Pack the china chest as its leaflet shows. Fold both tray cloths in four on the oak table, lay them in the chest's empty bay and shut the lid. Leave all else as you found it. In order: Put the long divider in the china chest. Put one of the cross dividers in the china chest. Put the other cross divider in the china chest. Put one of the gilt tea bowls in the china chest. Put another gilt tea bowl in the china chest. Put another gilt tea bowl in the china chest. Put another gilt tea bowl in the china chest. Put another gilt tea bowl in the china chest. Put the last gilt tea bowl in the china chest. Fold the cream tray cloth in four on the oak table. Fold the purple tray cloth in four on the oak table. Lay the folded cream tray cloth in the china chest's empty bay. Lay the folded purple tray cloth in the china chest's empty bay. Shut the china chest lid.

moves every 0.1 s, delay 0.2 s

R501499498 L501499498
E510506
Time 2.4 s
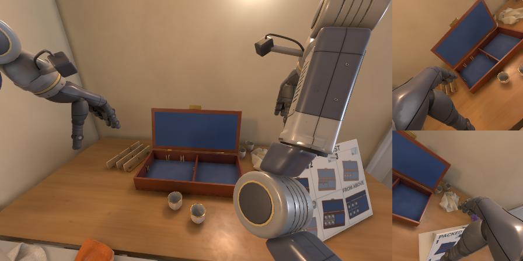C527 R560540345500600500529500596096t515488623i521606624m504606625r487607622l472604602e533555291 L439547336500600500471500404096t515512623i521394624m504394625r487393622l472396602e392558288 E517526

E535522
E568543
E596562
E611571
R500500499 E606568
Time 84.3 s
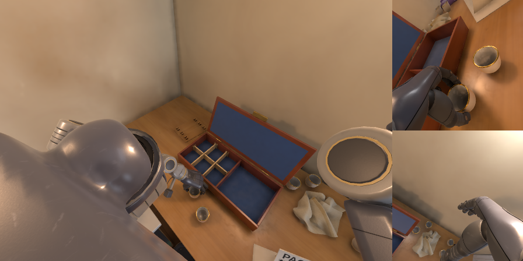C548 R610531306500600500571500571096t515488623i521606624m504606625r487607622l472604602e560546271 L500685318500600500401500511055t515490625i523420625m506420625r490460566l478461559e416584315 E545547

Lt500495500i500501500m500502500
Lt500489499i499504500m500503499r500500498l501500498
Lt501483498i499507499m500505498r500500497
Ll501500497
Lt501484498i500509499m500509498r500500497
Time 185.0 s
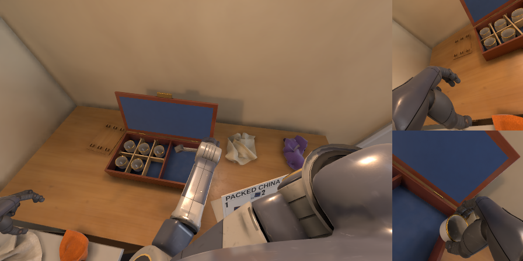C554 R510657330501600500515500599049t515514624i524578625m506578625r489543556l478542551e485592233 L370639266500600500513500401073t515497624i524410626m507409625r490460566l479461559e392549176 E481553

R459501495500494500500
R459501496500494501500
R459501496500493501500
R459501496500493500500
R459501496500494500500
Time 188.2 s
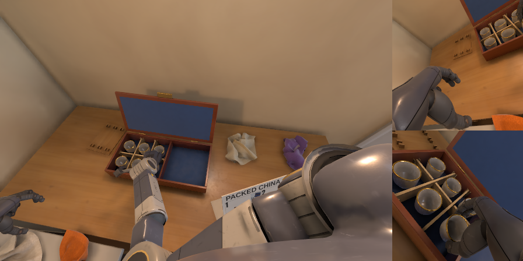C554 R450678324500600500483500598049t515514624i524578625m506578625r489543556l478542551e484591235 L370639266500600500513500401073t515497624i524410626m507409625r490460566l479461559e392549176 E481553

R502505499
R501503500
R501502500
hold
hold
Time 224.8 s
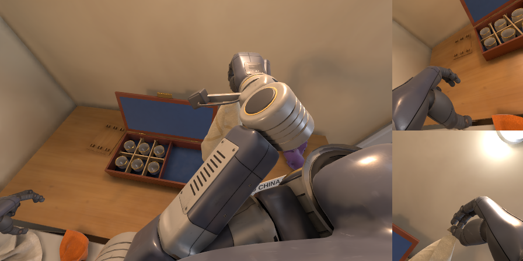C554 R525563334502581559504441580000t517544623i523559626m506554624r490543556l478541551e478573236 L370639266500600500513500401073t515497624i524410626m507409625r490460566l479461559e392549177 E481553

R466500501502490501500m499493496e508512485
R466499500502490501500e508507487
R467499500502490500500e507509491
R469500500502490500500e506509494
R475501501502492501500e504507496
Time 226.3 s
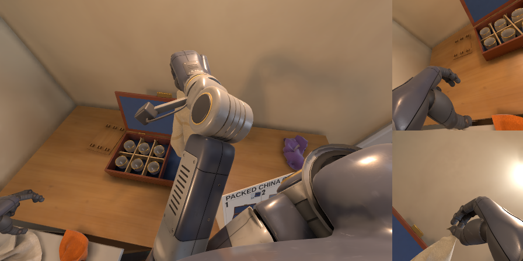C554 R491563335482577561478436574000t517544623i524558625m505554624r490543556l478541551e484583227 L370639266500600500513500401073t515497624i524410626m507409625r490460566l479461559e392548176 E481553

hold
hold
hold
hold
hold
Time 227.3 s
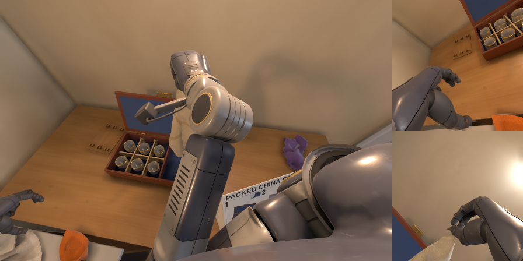C554 R491563335482577561478436574000t517544623i524558625m505554624r490543556l478541551e484583227 L370639266500600500513500401073t515497624i524410626m507409625r490460566l479461559e392548176 E481553

B471523483
R500498495501500500500 B465528479
B460533475
R501500500 B456537472
B452539470
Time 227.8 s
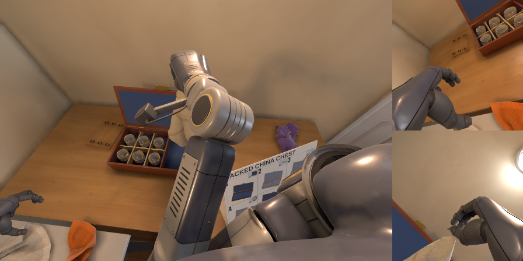C554 R491562334482576562478436573000t517544623i524558625m505554624r490543556l478541551e485583228 L370639266500600500513500401073t515497624i524410626m507409625r490460566l479461559e393549177 E481553

B450541469
B449542468
B449542468
B450542469
B453540470
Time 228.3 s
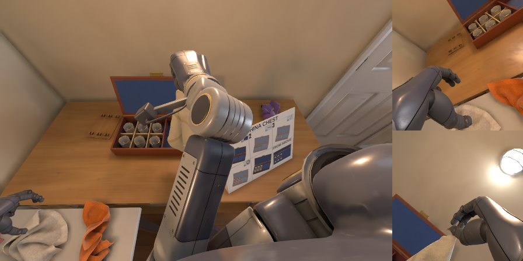C554 R491563335482576562478436573000t517544623i524558625m505554624r490543556l478541551e485583230 L370639266500600500513500401073t515497624i524410626m507409625r490460566l479461559e393549178 E481553

B456537472
B460533475
B465528478
R503500502 B471523482
B477518486
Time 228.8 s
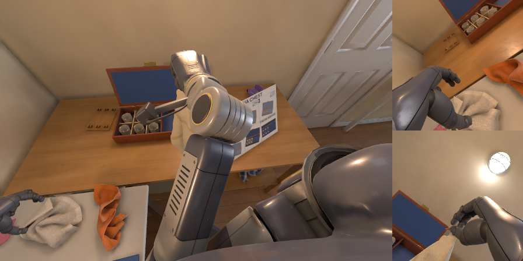C554 R492562335482576562478436573000t517544623i524558625m505554624r490543556l478541551e485583230 L371639267500600500513500401073t515497624i524410626m507409625r490460566l479461559e393548179 E481553

B485512491
B493506496
hold
hold
hold
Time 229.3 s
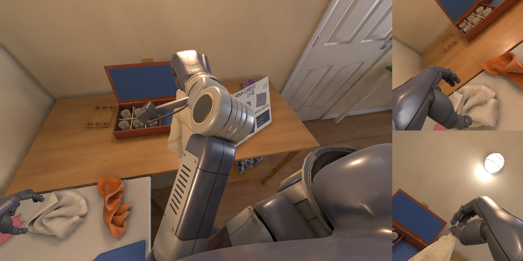C554 R492562335482576562478435573000t517544623i524558625m505554624r490543556l478541551e485583228 L371639267500600500513500401073t515497624i524410626m507409625r490460566l479461559e392548178 E481553

hold
hold
hold
hold
hold
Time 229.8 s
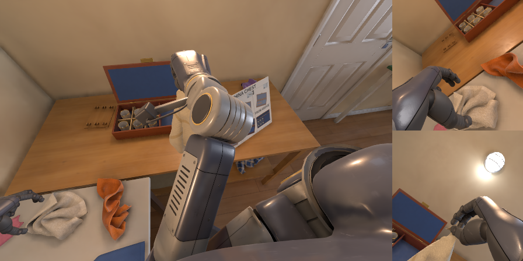C554 R491562335482577562478436573000t517544623i524558625m505554624r490543556l478541551e484583227 L370639266500600500513500401073t515497624i524410626m507409625r490460566l479461559e392549176 E481553

hold
hold
hold
hold
hold
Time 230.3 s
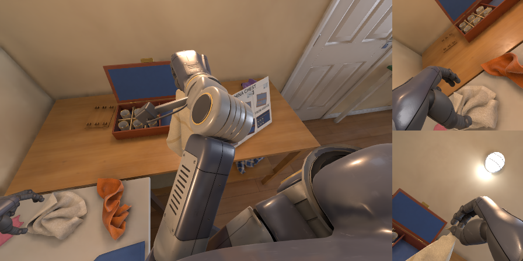C554 R491563335482577562478436573000t517544623i524558625m505554624r490543556l478541551e484583227 L370639266500600500513500401073t515497624i524410626m507409625r490460566l479461559e392548176 E481553

hold
E501500
E515500
E540500
E562501
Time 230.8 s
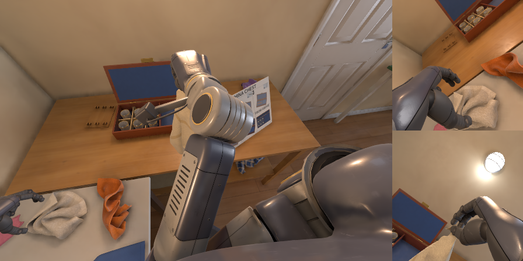C554 R492563335482577562478436573000t517544623i524558625m505554624r490543556l478541551e484583227 L370639267500600500513500401073t515497624i524410626m507409625r490460566l479461559e392548177 E481553

E566501
E548501
hold
hold
hold
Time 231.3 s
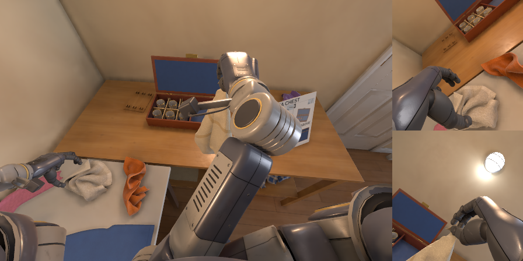C554 R522562334500577564499436577000t517544623i524558625m505554624r490543556l478541551e484583232 L386639302500600500485500401073t515497624i524410626m507409625r490460566l479461559e382548209 E497553

hold
hold
hold
hold
hold
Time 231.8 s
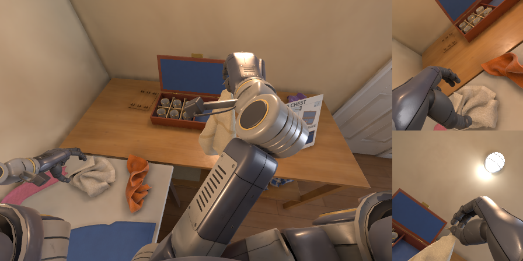C554 R524562333501577564501436577000t517544623i524558625m505554624r490543556l478541551e484583232 L388639304500600500483500401073t515497624i524410626m507409625r490460566l479461559e381548212 E498553

hold
hold
hold
hold
hold
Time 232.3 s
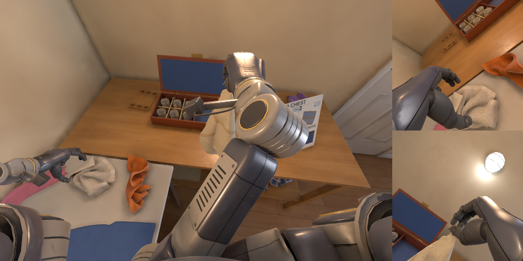C554 R524562333501577564501436577000t517544623i524558625m505554624r490543556l478541551e485583232 L388639304500600500483500401073t515497624i524410626m507409625r490460566l479461559e381548212 E498553

hold
hold
hold
hold
hold
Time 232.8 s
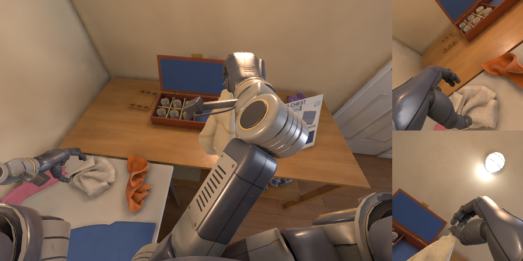C554 R524562333501577564501436577000t517544623i524558625m505554624r490543556l478541551e485583232 L388639304500600500483500401073t515497624i524410626m507409625r490460566l479461559e381548212 E498553

hold
hold
hold
hold
hold
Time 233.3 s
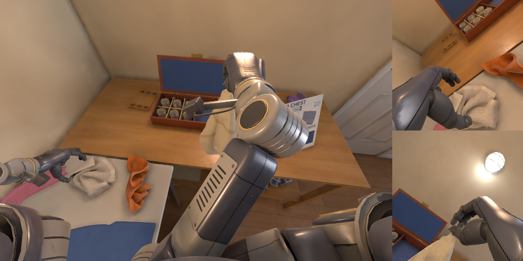C554 R524562333501577564501436577000t517544623i524558625m505554624r490543556l478541551e485583232 L388639304500600500483500401073t515497624i524410626m507409625r490460566l479461559e381548212 E498553

hold
hold
hold
hold
hold
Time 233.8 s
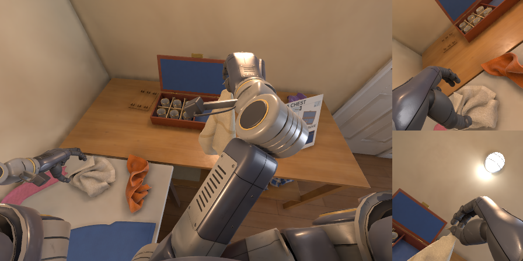C554 R524562333501577564501436577000t517544623i524558625m505554624r490543556l478541551e485583232 L388639304500600500483500401073t515497624i524410626m507409625r490460566l479461559e381548212 E498553

hold
hold
hold
hold
hold
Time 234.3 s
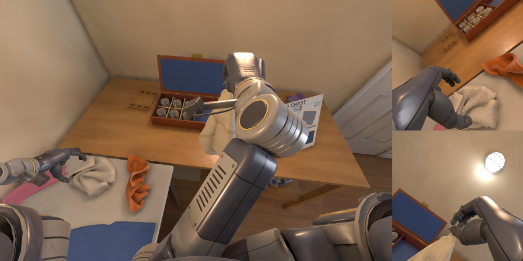C554 R524562333501577564501436577000t517544623i524558625m505554624r490543556l478541551e485583232 L388639304500600500483500401073t515497624i524410626m507409625r490460566l479461559e381548212 E498553

hold
hold
hold
hold
hold
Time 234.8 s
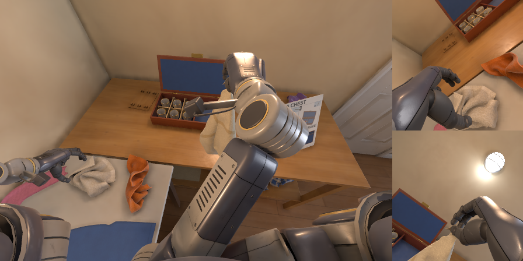C554 R524562333501577564501436577000t517544623i524558625m505554624r490543556l478541551e485583232 L388639304500600500483500401073t515497624i524410626m507409625r490460566l479461559e381548212 E498553

hold
L502498504501500500500
L504495514502501499500
L507492526503503497500e493517513
L511489536505504495500e492524517
L516486545506504494500e491530523
L522482552507504492500e492533530
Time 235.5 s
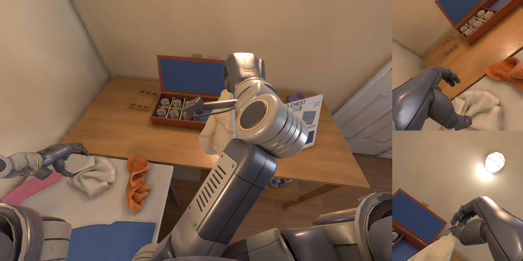C554 R524563333501577564501436577000t517544623i524558625m505554624r490543556l478541551e485583232 L389638311502600503481503402073t515497624i524410626m507409625r490460566l479461559e379552215 E498553

L527478556507504489500e495538535
L533476556507503486500e499543539
L537477553506503484500e504544542
L541480549504503480500e511549545
L543483543501503477500e518550545
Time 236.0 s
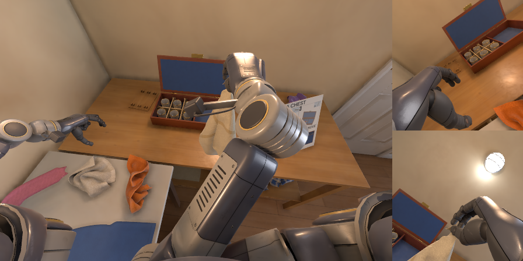C554 R524563333501577564501436577000t517544623i524558625m505554624r490543556l478541551e485583232 L402627340522597514476519405073t515497624i524410626m507409625r490460566l479461559e376571233 E498553

L545490535499503475500e525549542
L546497527496503474500e531547538
R501499498 L546504518493504474500e536544533
L545511510490504474500e540541527
L543518503488504474500e541536521
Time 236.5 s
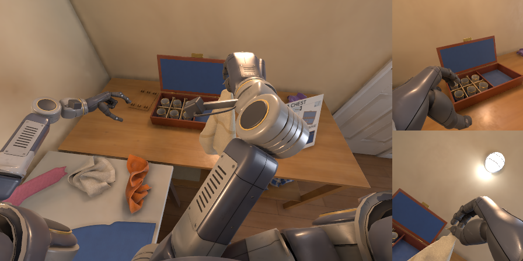C554 R524562333501577564501436577000t517544623i524558625m505554624r490543556l478541551e485583232 L428619363562577511481528406073t515497624i524410626m507409625r490460566l479461559e387597256 E498553

L541522497487505476500e539531515
L538524492487505478500e536526509
L534524488488504481500e532521504
L529521487489504485500e527517501
L522517488491503488500e521512501
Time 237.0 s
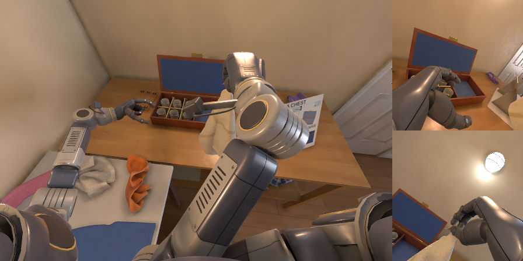C554 R523562333501577564501436577000t517544623i524558625m505554624r490543556l478541551e484583231 L452628363591539490483514402073t515497624i524410626m507409625r490460566l479461559e409616267 E498553

L516513490494502491500e515508500
L510507494496502495500e509504501
L504502497e503501501
hold
hold
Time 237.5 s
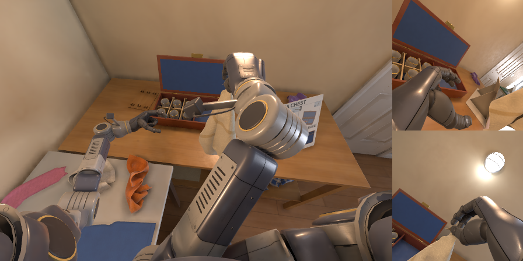C554 R523562333501577564501436577000t517544623i524558625m505554624r490543556l478541551e484583231 L462636358597517480480503402073t515497624i524410626m507409625r490460566l479461559e419622267 E498553

hold
Re502508507
Re507524519
Re512534529
Re516535532
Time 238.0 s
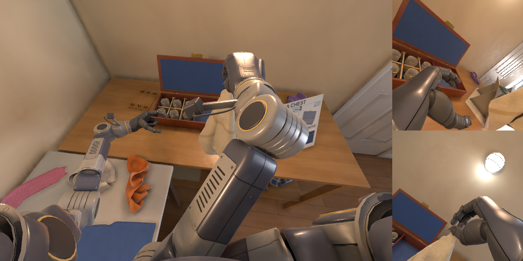C554 R523562333501577564501436577000t517544623i524558625m505554624r490543556l478541551e485584233 L463637358597517480479503402073t515497624i524410626m507409625r490460566l479461559e419622267 E498553

Re518532533
Re520529533
Re522525532
Re524522531
Re525519530
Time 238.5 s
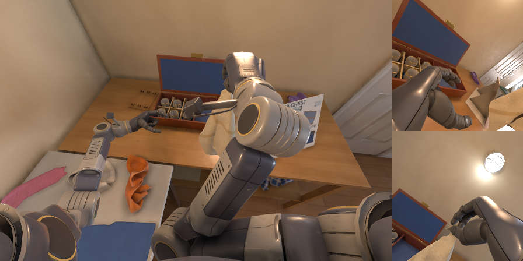C554 R523562333501577564501436577000t517544623i524558625m505554624r490543556l478541551e494602249 L463636358596517480479503402073t515497624i524410626m507409625r490460566l479461559e419622266 E498553

Re525516529
Re525513529
Re524510526
hold
hold
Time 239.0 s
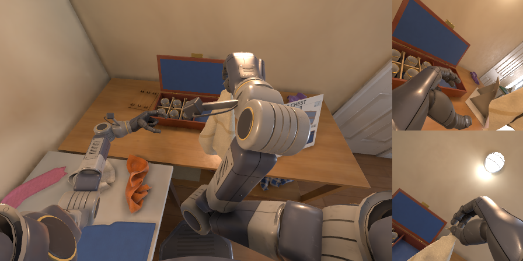C554 R523562333501577564501436577000t517544623i524558625m505554624r490543556l478541551e507613265 L462637358597517480479503402073t515497624i524410626m507409625r490460566l479461559e419622266 E498553

hold
hold
hold
hold
hold
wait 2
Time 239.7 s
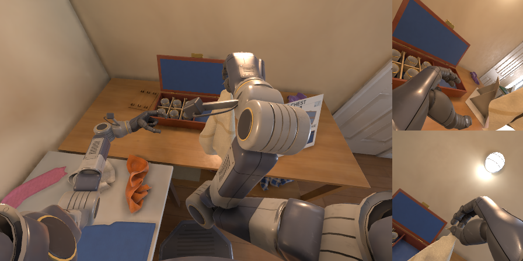C554 R523562333501577564501436577000t517544623i524558625m505554624r490543556l478541551e510614269 L462637358596517480479503402073t515497624i524410626m507409625r490460566l479461559e419622266 E498553

hold
R501499499e503501504
R500498500e503499506
R499495501500499501500e499496507
R498492502500498502500e497492509
R497490503500497502500e497490512
R495488504499497502500e497488516
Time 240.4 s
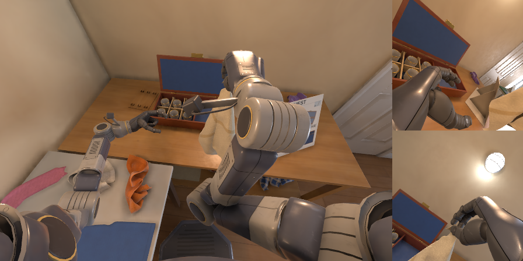C554 R523561333500577564501436577000t517544623i524558625m505554624r490543556l478541551e511613271 L462636358596517480479503402073t515497624i524410626m507409625r490460566l479461559e419622266 E498553

R494485505499497503500e498485520
R492482505499495504500e499482523
R490479506499494504500e500479526
R487476507498493505500e503476529
R484473507497492507500e508472532
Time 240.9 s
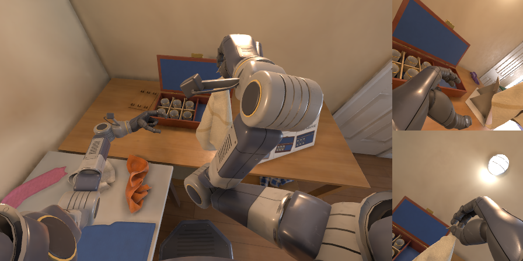C554 R518554336492577563499437578000t517544623i524558625m505554624r490543556l478541551e509605280 L462637358597517480479503402073t515497624i524410626m507409625r490460566l479461559e419622266 E498553

R481470506497490509500e511470532
R478469505496488510500t500517492i498488496m500492497e502468522
R477473504495488510500t501521490i498486495m500491496e502471517
R481480502495489509500t501517492i498489496m500493496e517483521
R487488500496491507500t501521490i497487495m500491495e533493525
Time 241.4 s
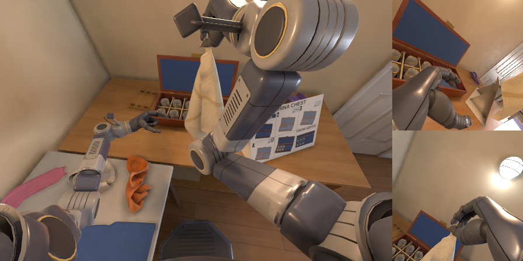C554 R507539340471579555493441581000t517545623i524558625m505554624r490543556l478541551e511589296 L462637357597517480479503402073t515497624i524410626m507409625r490460566l479461559e419622266 E498553

R490493500497493506500t502525487i496486494m500488494e541497524
R490497500496493506500t503528484i496484493m500486493e542499521
R487500501494490508500t504532481i496481491m499484491e540501516
R485503501492488510500t505535477i496479490m497483489e539504511
R486508502491488510500e541508507
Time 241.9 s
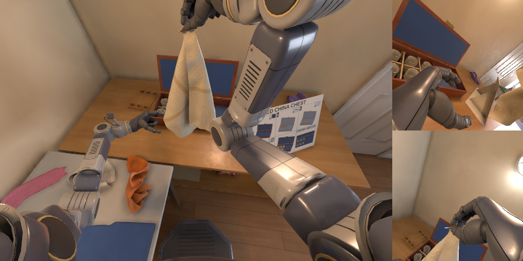C554 R497533341453578542487447584000t517546622i523557625m507554624r490543556l478541551e528583308 L462637357596517480479503402073t515497624i524410626m507409625r490460566l479461559e419622266 E498553

R490513503491488509500e550512505
R495518503491489509500i494483491m498483490e554515500
R500522504491490509500t502530480i493485492e556514495
R504524504491492508500e557513490
R508526505491493508500t502519487i493488494m499491495e553511486
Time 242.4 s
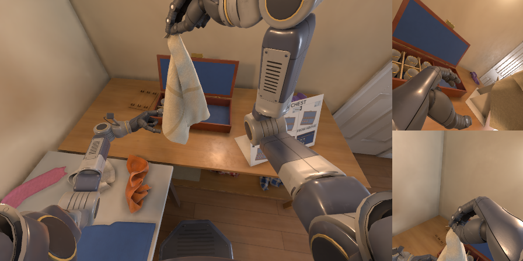C554 R490539342435574517476459588000t519551620i527552624m506552623r490543556l478541551e553586312 L462637357597517480479503402073t515497624i524410626m507409625r490460566l479461559e419622266 E498553

R511527505491495507500t503514490i495489495m500496498e551510482
R514527506491497506500m500496498e548507480
R517525505492498506500i496487494m500496498e544504478
R520524505492500506500t504515490e541502477
R523522505493501505500t505515489e537500476
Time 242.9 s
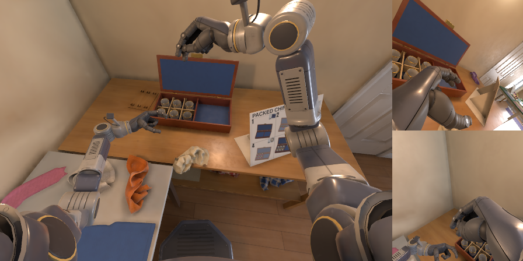C554 R494553345425566496471472591000t516563614i523549622m505541617r490543556l478541551e582591304 L462637357596517480479503402073t515497624i524410626m507409625r490460566l479461559e419622266 E498553

R524520506493502504500t505513491l500501499e533497477
R524519505494504504500t503507496i499491495m499500500r499501498l500501498e530497476
R498498498501500500500t501500501i500495497m500504502e497501502
Rt500492506i501500499m500507504r500501498l500501498e483501514
Rt499484508i501506501m501510505r500501498l500501498
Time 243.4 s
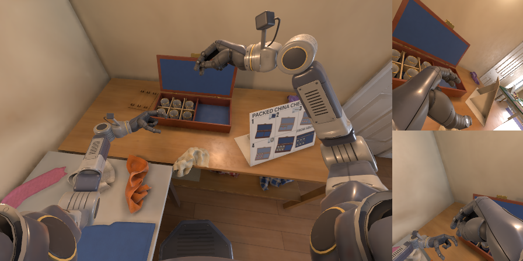C554 R506565348418557490476482595000t514564614i523549622m505541618r490543555l478542550e602591291 L462637357596517480479503402073t515497624i524410626m507409625r490460566l479461559e419622266 E498553

R499499499t498480509i501507501m501510505r500501500l500500501
Ri501505501m500509504r500499503l501498503
Ri501504501m500509504r500498505l501498505
Rt496481508i502504502l501498504
Rt496482507r500499503l501499503
